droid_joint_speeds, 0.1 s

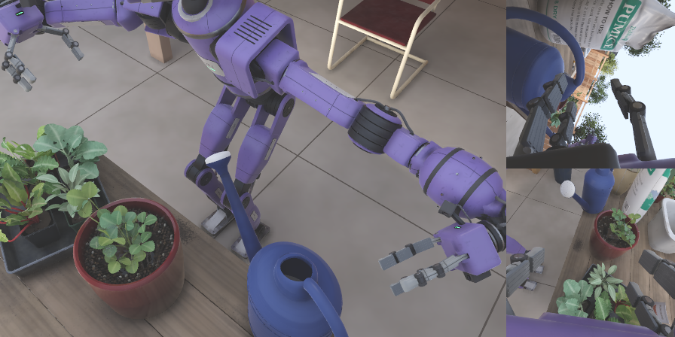R joints 86 71 -10 111 -57 89 -27, 489 -86 478, -1 74 -67, 100 8 6, 128. L joints 12 88 52 12 -47 107 -147, 378 778 366, 85 -47 -22, 43 40 81, 66. Torso joints 400. Camera 822 782 1102, -49 -40 -77, -64 77 0

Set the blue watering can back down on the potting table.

done
